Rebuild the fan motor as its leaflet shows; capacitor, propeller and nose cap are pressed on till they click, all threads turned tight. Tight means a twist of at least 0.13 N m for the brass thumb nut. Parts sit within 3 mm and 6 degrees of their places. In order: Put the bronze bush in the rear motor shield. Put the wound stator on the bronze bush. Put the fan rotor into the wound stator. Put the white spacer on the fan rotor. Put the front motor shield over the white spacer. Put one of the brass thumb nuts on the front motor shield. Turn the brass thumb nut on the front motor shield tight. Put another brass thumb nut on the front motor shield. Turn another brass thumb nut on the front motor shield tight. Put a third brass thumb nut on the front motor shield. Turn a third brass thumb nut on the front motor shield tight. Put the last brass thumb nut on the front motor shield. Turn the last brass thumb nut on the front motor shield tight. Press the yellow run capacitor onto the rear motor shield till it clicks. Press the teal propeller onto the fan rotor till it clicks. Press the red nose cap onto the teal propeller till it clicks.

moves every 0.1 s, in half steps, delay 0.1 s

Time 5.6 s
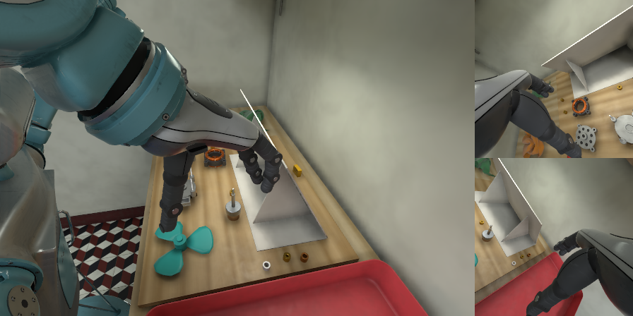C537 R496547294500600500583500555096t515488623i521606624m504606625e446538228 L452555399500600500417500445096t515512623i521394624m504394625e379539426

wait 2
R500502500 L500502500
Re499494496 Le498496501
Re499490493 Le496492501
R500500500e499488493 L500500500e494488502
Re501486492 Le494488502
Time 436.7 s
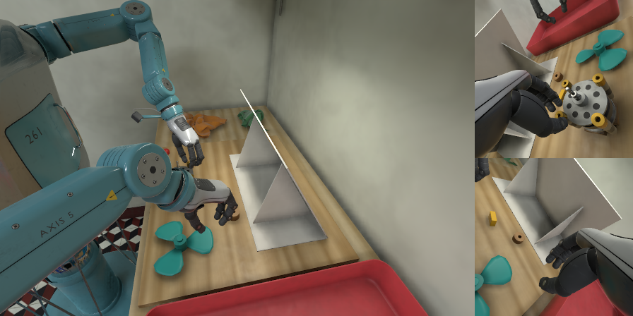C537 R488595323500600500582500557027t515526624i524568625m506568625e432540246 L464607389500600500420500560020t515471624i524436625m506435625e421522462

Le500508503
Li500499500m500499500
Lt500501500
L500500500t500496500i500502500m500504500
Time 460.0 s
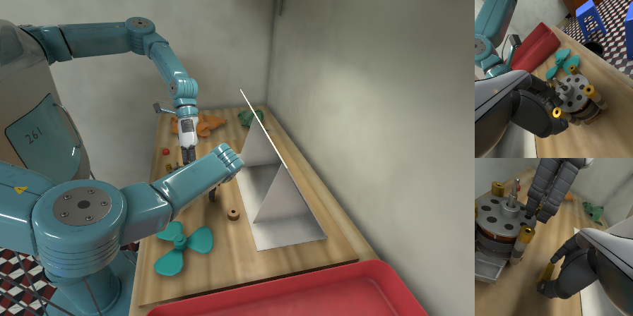C537 R483623376481598502508500600024t515520625i515573625m506544574e453561294 L465609390500600500472500596023t515472624i524434625m507434625e420533465

R493464482500530500500t500504500i500495500
R489478478500536500500t500504500i500495500
R489488478501536502500t500505500i500495500
R489492478501536502500t500505500i500495500e494478457
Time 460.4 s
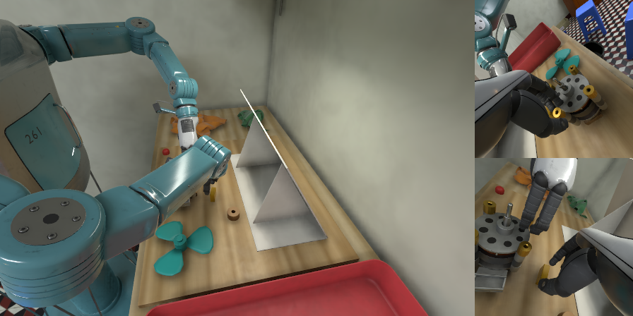C537 R481616371482598506532500595016t515525625i515567626m506544574e452555282 L465609390500600500472500596023t515472624i524434625m507434625e420533466

R489494478498536501500t500505500i500495500
R487494479498536501500t500505500i500494500
R486494481501538502500t500505500i501494500
R484496482501538502500t500505500i501494500
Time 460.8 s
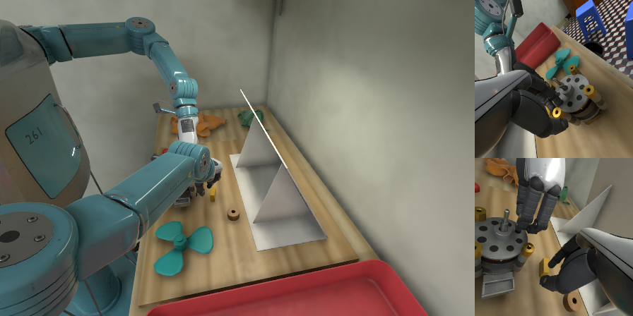C537 R479615367484598510554500584008t515530625i515562626m506544574e451552276 L465609390500600500472500596023t515472624i524434625m507434625e420533466

R483496483500536500500t500505500i501494500
R480498486500536500500t499505500i500494500
R480500489500538500500t499505500i500494500
R476500491500538500500t500505500i501495500
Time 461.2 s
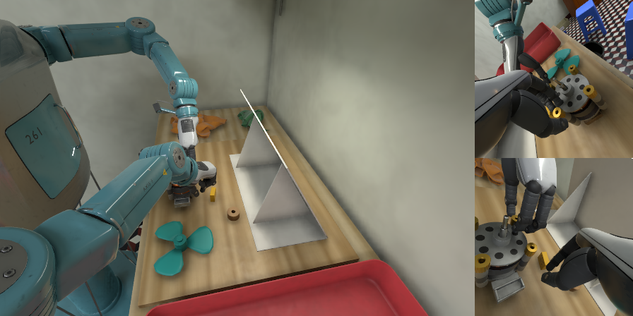C537 R474614364487598515577500564000t515536625i516554626m506544574e447555270 L465609390500600500472500596023t515472624i524434625m507434625e420533466

R472500495500538500500t500505500
R467504499500536500500t500504500
R466506503500536500500t501509497i501491497m500500499e499524517
R463508506500536500500t501505498i500496499m500500497e501524526
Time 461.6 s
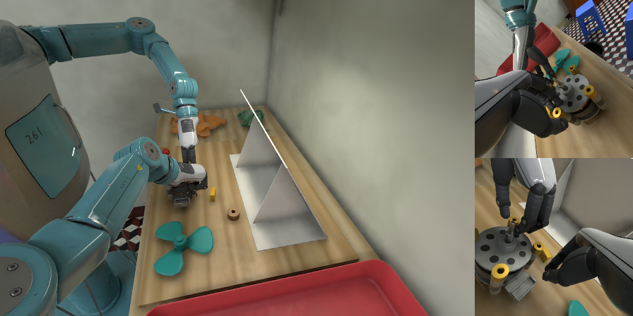C537 R469614363491598518590500544000t515539625i517551626m506544574e446559270 L465609390500600500472500596023t515472624i524434625m507434625e420533466

R463508506500536500500i500497499
R469506504498530501500
R479504503498520501500m500500499
R489502502500510500500t500504499m500500499
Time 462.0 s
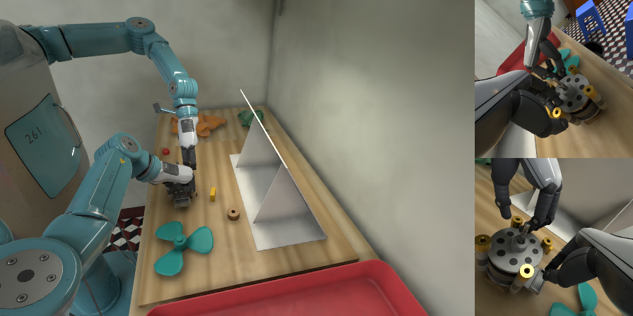C537 R462615364496598519598500521000t515539625i517550625m506544571e446565275 L465609390500600500472500596023t515472624i524434625m507434625e420533465

hold
Ri500498499
Rt501504499i501499500
Rt500503499i501500500m500500501
Ri500501500
Rt501505498i500498499
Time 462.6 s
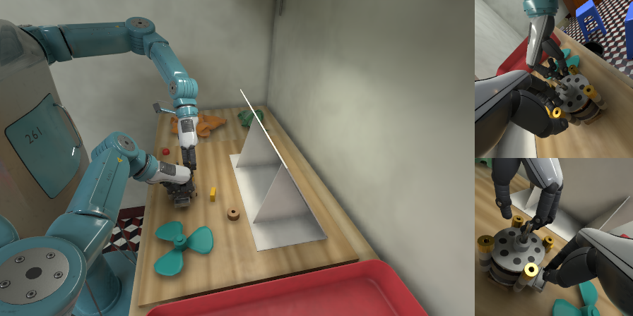C537 R461616364496598520598500519000t514539625i517550625m506544571e446566277 L465609390500600500472500596023t515472624i524434625m507434625e420533465

Rt501504499i499500500
Rt501503499i500501500m500500501
hold
Rt501505498i501498499m500500499
Rt500503499i500501500m500500499
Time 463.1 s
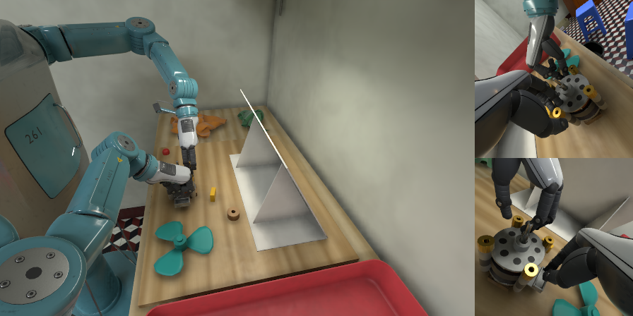C537 R461616365496598520598500519000t515538625i518549625m506544572e446566277 L465609390500600500472500596023t515472624i524434625m507434625e420533465

Rt500504499i500501500
Ri500501500
hold
hold
Rt501504499i500502500m500500501
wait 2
Rt501503498
hold
Rt500503499
Rt500505499i500500499m500500499
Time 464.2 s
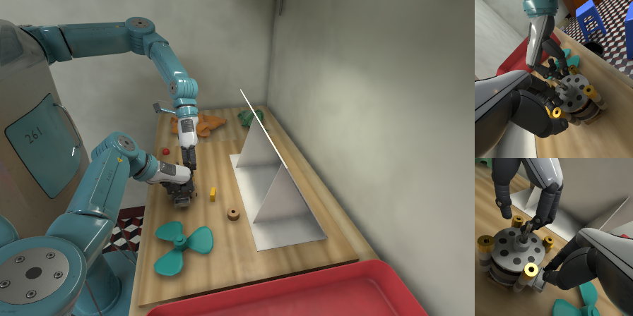C537 R461616364496598520598500519000t515538624i518549625m506544572e446566277 L465609390500600500472500596023t515472624i524434625m507434625e420533465

R503500500500496500500t500503499i500503500
R511498498500488500500t500492501i498515503m500500501
R520496496500478500500t500478500i498529502m500500502
R524494495500468500500t500473500i498532502m500500503
R527494495500462500500i498527499
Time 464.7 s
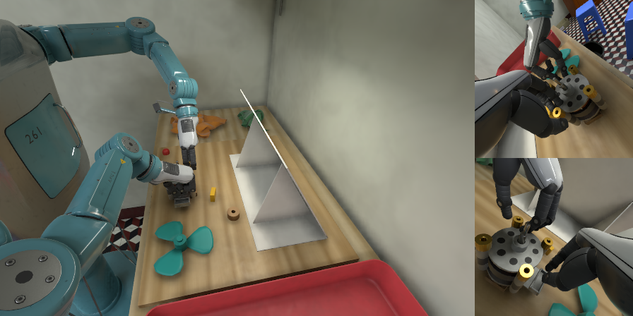C537 R463615364495598519596500527006t514531625i517559628m506544572e446564274 L465609390500600500472500596023t515472624i524434625m507434625e420533466

R530494495500462500500t500490499i499512498
R530494495500462500500i500503498
R527496498501460502500t501500500e508464488
R527496500501460502500i500499499
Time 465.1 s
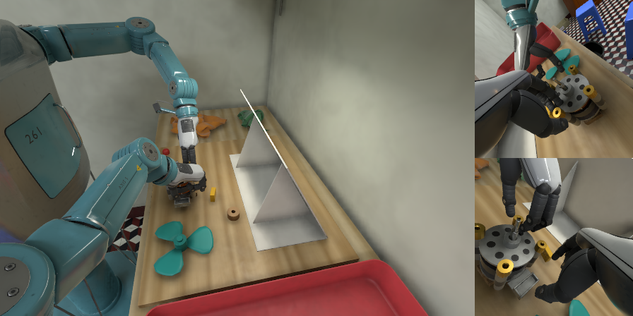C537 R469614363490598516585500553037t514511624i515583626m506544574e446558269 L465609390500600500472500596023t515472624i524434625m507434625e420533466

R527496503500462500500
R525496507500462500500t500501500
R523498512500462500500i500499500
R522500516500462500500t500501500
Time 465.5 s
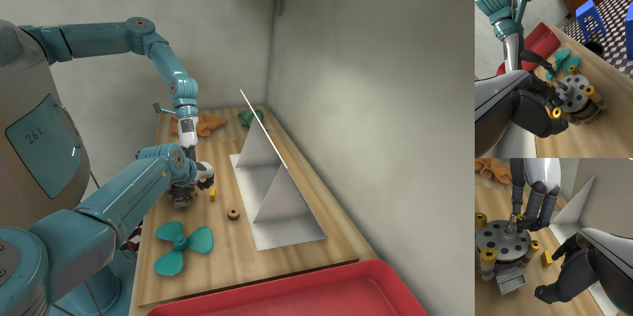C537 R475613364485598513566501575037t515511624i515582625m506544574e448551270 L465609390500600500472500596023t515472624i524434625m507434625e420533466

R521502518500462500500
R520502523500462500500
R517502525500460500500
R515504529500460500500
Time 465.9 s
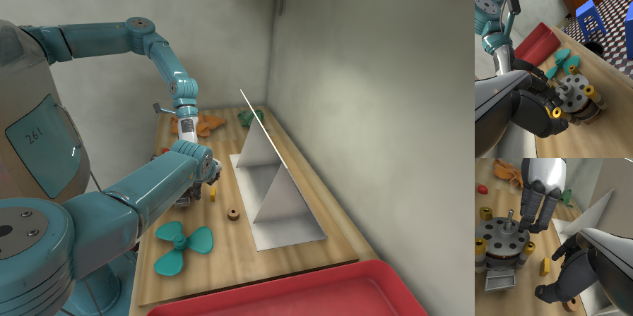C537 R480614368481598507539501592035t515512624i515581625m506544574e453550279 L465609390500600500472500596023t515472624i524434625m507434625e420533466

R515504532502462499500
R511504530502466499500
R508504525500472500500
R506502516500480500500
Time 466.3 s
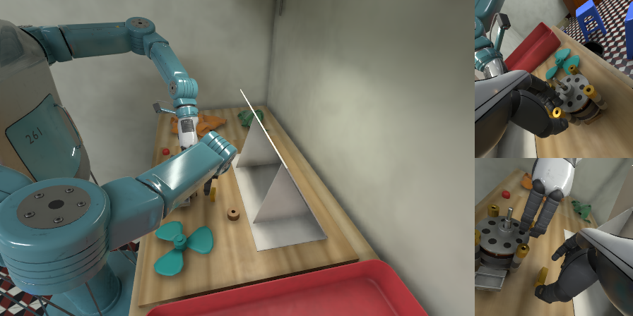C537 R482614374480598503516500599035t515512624i515581625m506544574e454553288 L465609390500600500472500596023t515472624i524434625m507434625e420533466

hold
hold
R500500500
hold
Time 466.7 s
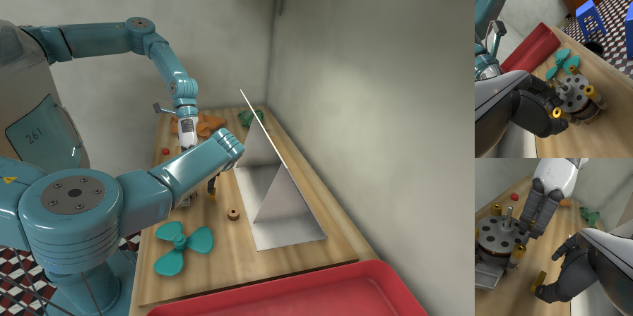C537 R483615376480598502507500600035t515512624i515581625m506544574e455555292 L465609390500600500472500596023t515472624i524434625m507434625e420533466

R500508500
R500522500
R500534500
R501538502e496512511
R501536502
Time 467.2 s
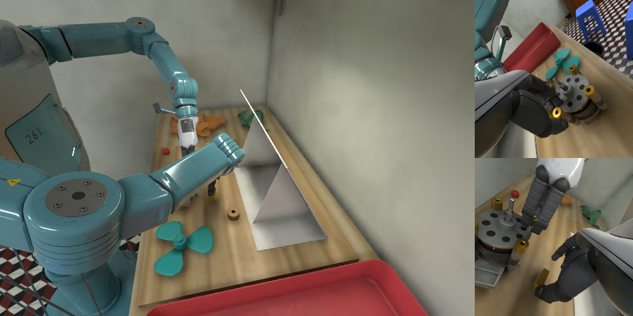C537 R483619376480598501507500600035t515512624i515581625m506544574e454557293 L465609390500600500472500596023t515472624i524434625m507434625e420533466

R500532500
R500526500
R500512500
hold
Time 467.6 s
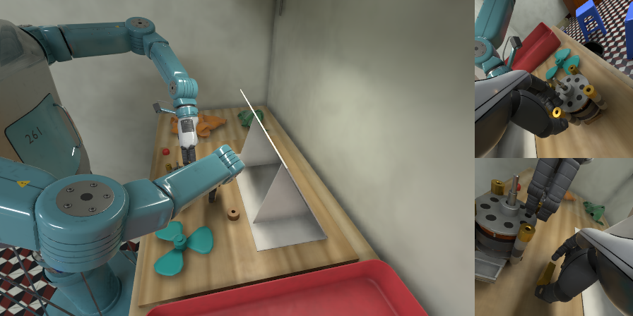C537 R483626376480598502507500600035t515512624i515581625m506544574e453560296 L465609390500600500472500596023t515472624i524434625m507434625e420533466

hold
hold
Rt500505500i500495500
hold
Ri500495500
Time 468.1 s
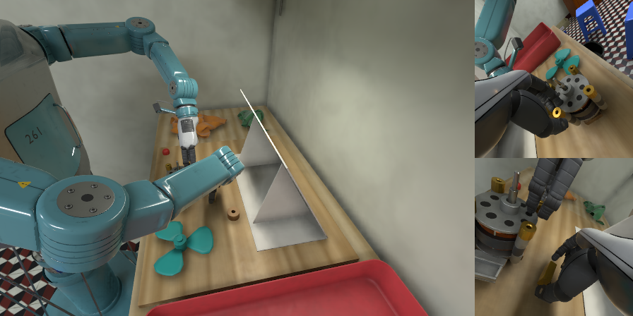C537 R483626376480598502507500600034t515513624i515580625m506544574e453560296 L465609390500600500472500596023t515472624i524434625m507434625e420533465

Rt500504500i500495500
Rt500504500i500495500
hold
Rt500504500i500496500
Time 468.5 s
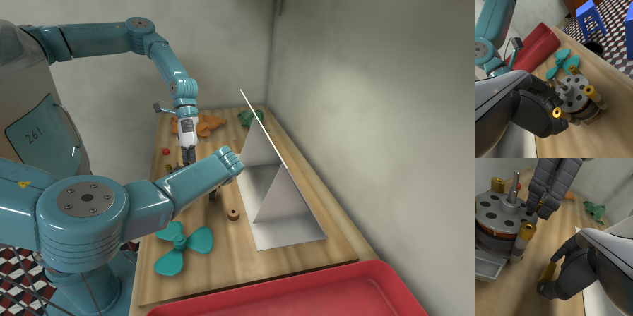C537 R483626376480598502507500600025t515518624i515574625m506544574e453560296 L465609390500600500472500596023t515472624i524434625m507434625e420533465

Rt500504500i500496500
Ri500496500
Rt500499500i499500500
Rt501510498i501490498m500500499
Rt502522494i503478493m500500497
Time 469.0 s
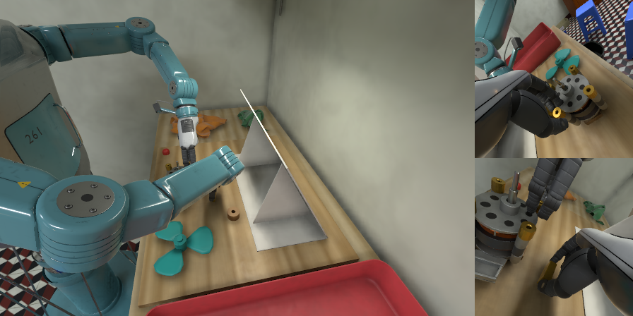C537 R483626376480598502507500600021t515521624i515571625m506544574e453560296 L465609390500600500472500596023t515472624i524434625m507434625e420533465

Rt503532489i505469488
Rm500500497
R500490500t503531489i502470488m500500497
R499468498499502498500t505530490i496470487m500500497
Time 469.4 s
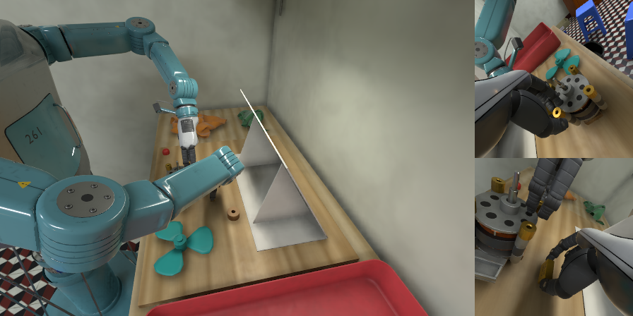C537 R483626376480598501507500600016t512525623i526568625m506544571e453560296 L465609390500600500472500596023t515472624i524434625m507434625e420533466

R499454493499510498500t509529490i494470487m500500497
R495458486500522500500
R491470481500532500500t511530490i502470488m500500497
R489482478500536500500
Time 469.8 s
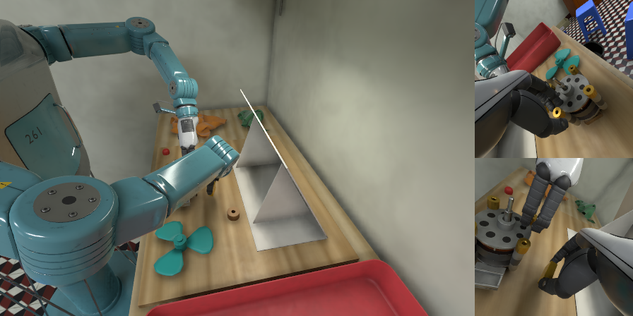C537 R482618374481598503519501598017t516524624i515568625m506544568e454555290 L465609390500600500472500596023t515472624i524434625m507434625e420533466

R489488478501536502500t503531489i505471489m500500497e495472454
R489492478501536502500
R489494478501536502500i498470487m500501498
R486494478500536500500t506531489i492470487m500501498
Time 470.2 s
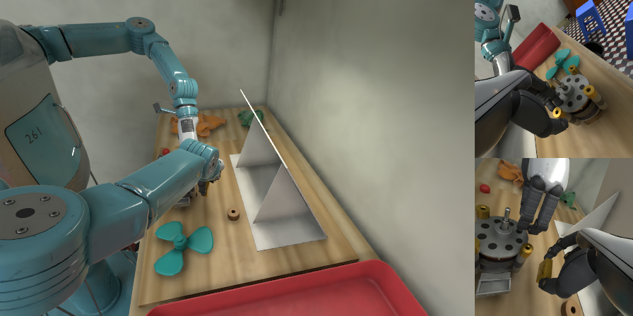C537 R480615369483598508544500590015t514525624i530566625m506544564e453549280 L465609390500600500472500596023t515472624i524434625m507434625e420533466

R486494481498538501500t510530489i493469486
R483496483500538503500i502470488
R481498485500538500500t504531489i505472489
R481498487500536500500
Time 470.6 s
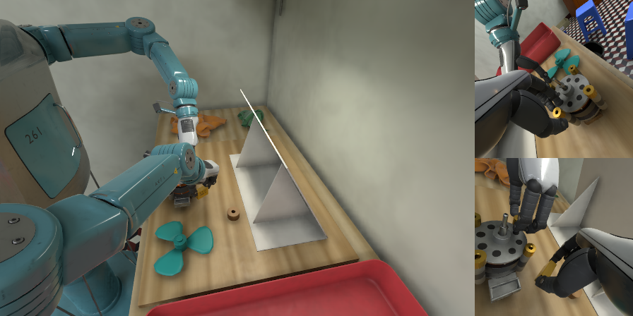C537 R477614365485598513567501574018t521524624i520568625m506545563e451548273 L465609390500600500472500596023t515472624i524434625m507434625e420533466

R478500490500536500500t500531489i499470488
R475502493500538500500e493520495
R470502497500538500500
R466504501500536500500i495469487
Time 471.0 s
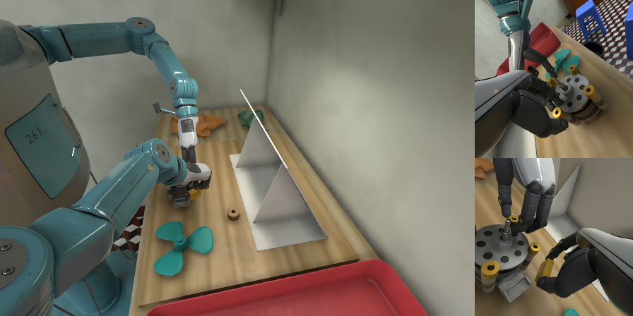C537 R472614363489598516585500553017t517524624i527567626m506545563e448553270 L465609390500600500472500596023t515472624i524434625m507434625e420533466

R463506503500536500500t507530489i492469486 L501500502
R461508504500538500500t510530489
R467506505500534500500
R474504504500526500500t507531489i501470488
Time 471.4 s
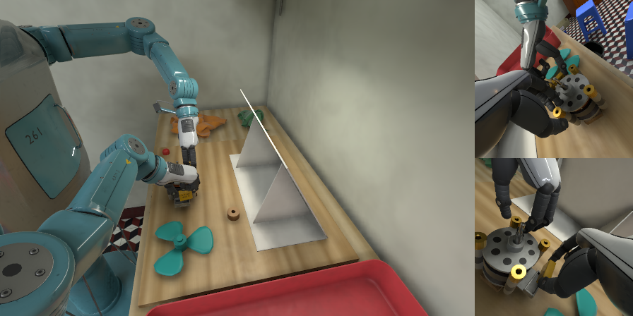C537 R464615364494598519596500528018t519524624i518568625m506545563e447560274 L465609390500600500472500596023t515472624i524434625m507434625e420533466

R481502503498516501500
R491502502t501531489
R498502501500502500500t504531489i490468486
Rt509531489i487468485
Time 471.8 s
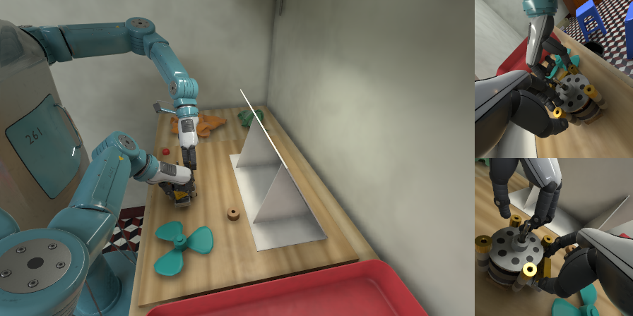C537 R462616364496598519598501518015t515525624i534565625m506545563e447563277 L465609390500600500472500596023t515472624i524434625m507434625e420533466

R498500501t512531488
Rt509527491i498474490
R502500496t502523493i500479493
R500500494t497520495i501484495e502492496
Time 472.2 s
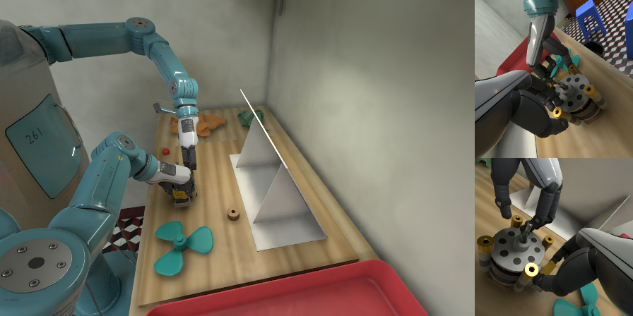C537 R461616364496598520598500518017t528524624i515567625m506545563e447564277 L465609390500600500472500596023t515472624i524434625m507434625e420533466

Rt494518496i502486496
Rt493516496i502486496
Ri502486496
Rt496515496i502486496
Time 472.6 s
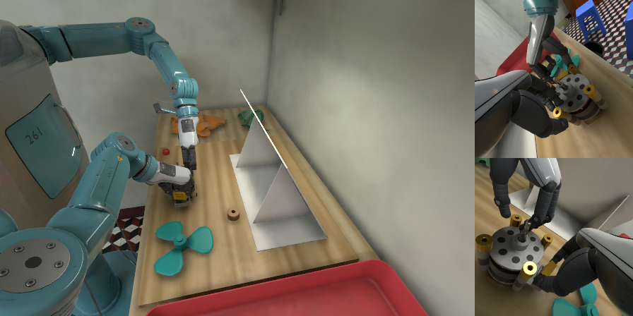C537 R461616364496598520598500518018t523524624i515568625m506545563e448563277 L465609390500600500472500596023t515472624i524434625m507434625e420533466

Rt497514497
Rt497513497i502486497
hold
hold
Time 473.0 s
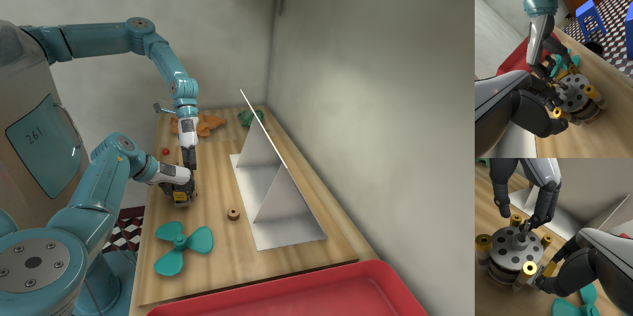C537 R461616364496598520598500518018t520524624i514569625m506545563e448563277 L465609390500600500472500596023t515472624i524434625m507434625e420533466

R502500499502494496500
R502502499505488493500t498513497
R500504497509484492500
R500506497511480491500
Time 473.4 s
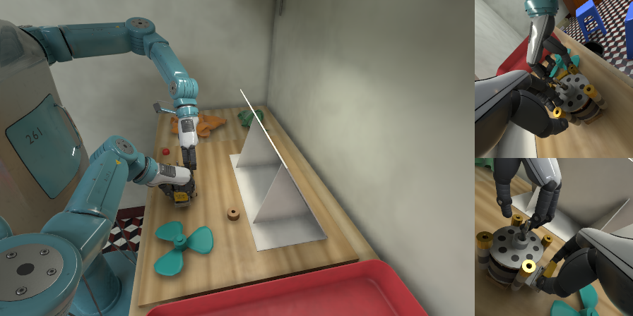C537 R462616364498598522597497524018t519524624i514569625m506545563e447563275 L465609390500600500472500596023t515472624i524434625m507434625e420533466

R503504497509482492500
R502502499508486493500
R500502500
R500504500
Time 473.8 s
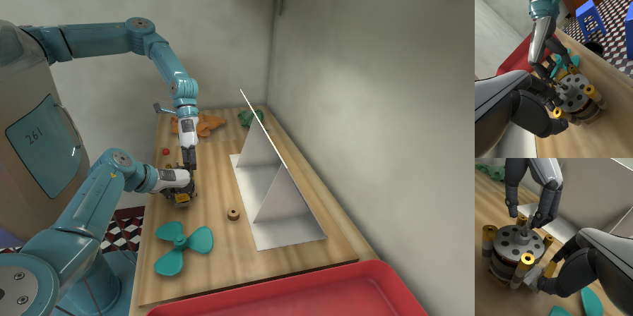C537 R462617363500596527593490535018t518524624i514569625m506545563e444562269 L465609390500600500472500596023t515472624i524434625m507434625e420533466

R500504500
R500504500t498513497
R499504498
R499504496
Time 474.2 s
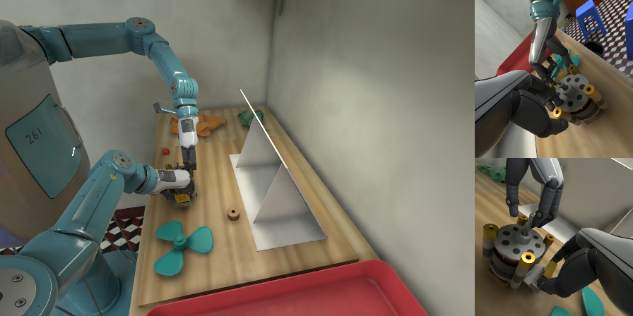C537 R462617364501596528593489535018t517524624i514570625m506545563e444563269 L465609390500600500472500596023t515472624i524434625m507434625e420533466

R498504494
R496504493500500503500
R499506496498500507500
R502506499498498510500t498512497i503484496
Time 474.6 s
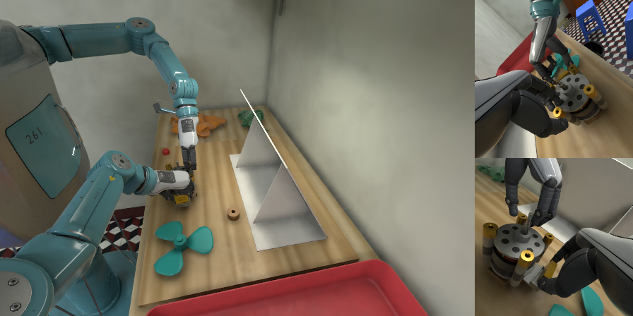C537 R462617363499596528593491535018t517524624i514570625m506545563e443563268 L465609390500600500472500596023t515472624i524434625m507434625e420533466

R504506502494498511500
R504506502489500509500
R502506506486500505500
R501506507483500499500e519492534
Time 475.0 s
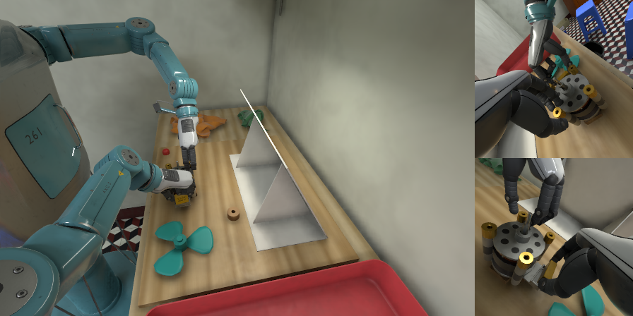C537 R462618363493597522593499536019t516523624i515569625m506545563e446561271 L465609390500600500472500596023t515472624i524434625m507434625e420533466

R500506506483500496500
R500506506486500499500
R500506503492500499500
hold
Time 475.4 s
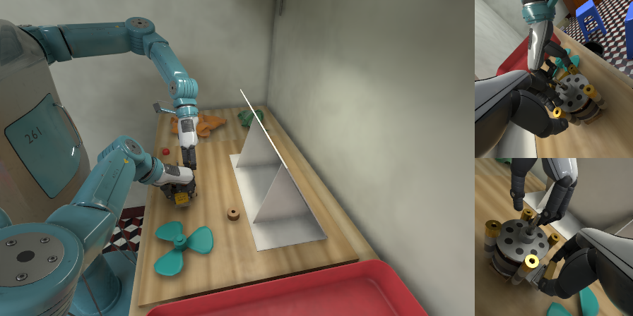C537 R462618364494599513593501536019t515523624i516568625m506545563e448559276 L465609390500600500472500596023t515472624i524434625m507434625e420533466

hold
R502500499
R502494499498502501500
R502492499501510502500
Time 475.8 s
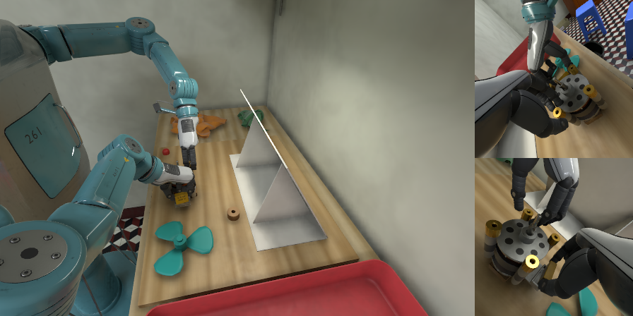C537 R462617364494599512594501535019t515523624i516568625m506545563e449559277 L465609390500600500472500596023t515472624i524434625m507434625e420533466

R500490500504518502500
R499492498507522502500
R499494498507520502500
R500496500503512500500
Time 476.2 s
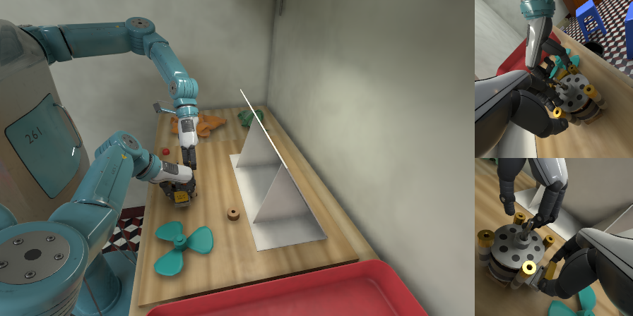C537 R462616364495598517598501522019t514523624i516568625m506545563e448561277 L465609390500600500472500596023t515472624i524434625m507434625e420533466

hold
hold
hold
R499504498510502496500
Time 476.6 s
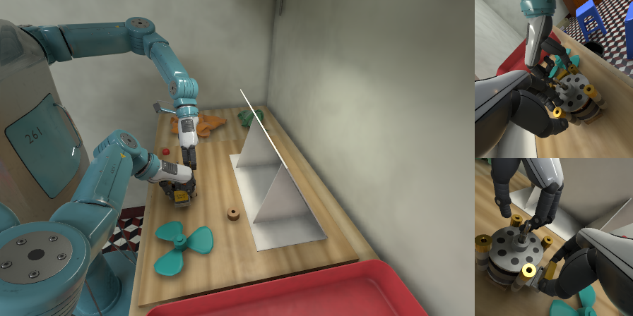C537 R462615364496598517598501520019t514523624i516568625m506545563e448561278 L465609390500600500472500596023t515472624i524434625m507434625e420533466

R497506497518504493500
R496506495519504491500
R497504497518504493500e486510478
R499506498512502495500 L500500500
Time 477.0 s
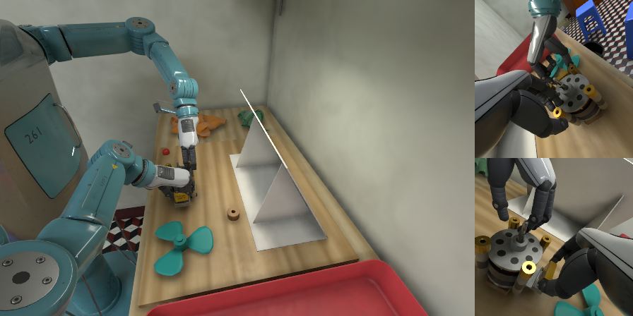C537 R462616364501596528598494517019t514523624i516568625m506545563e446564274 L465609390500600500472500596023t515472624i524434625m507434625e420533466

R500504500
R500504500t502514497i502487496
R499504498
hold
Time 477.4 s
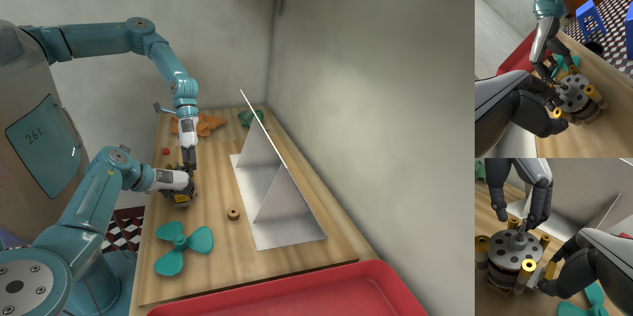C537 R462617364502595531598492517019t514523624i516568625m506545563e444565272 L465609390500600500472500596023t515472624i524434625m507434625e420533466

R497502497
R496502495
hold
R500502497498500504500
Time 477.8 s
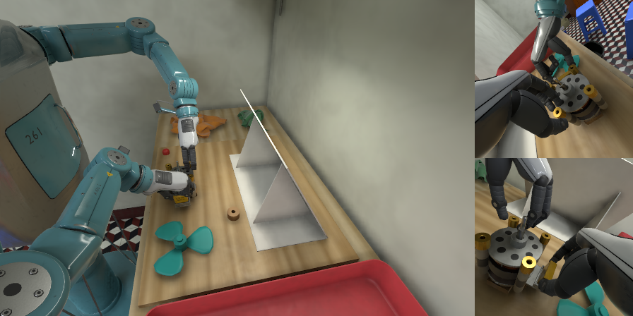C537 R461618363502595532598492517019t515523624i516568625m506545563e444565271 L465609390500600500472500596023t515472624i524434625m507434625e420533466

R503502500496500511500
R504502502495500512500
R504502505491500508500
R502502506487500503500
